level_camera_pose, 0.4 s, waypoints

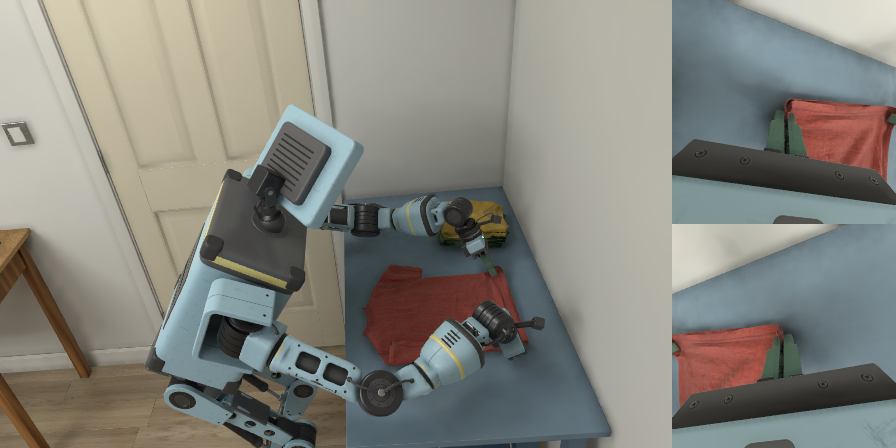R 347 1134 1013, 44 82 35, 16 32 -93, 2. L 345 1133 1305, 43 82 -37, -18 -32 -93, 3. Base. Camera 1157, -6 57 82, 99 11 0
R587783503544582535516532407002 L586783576543582463482468407003 B500500500

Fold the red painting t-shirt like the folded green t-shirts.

R587783503545582535515532406000 L586783576543583465483469406013 B499500500
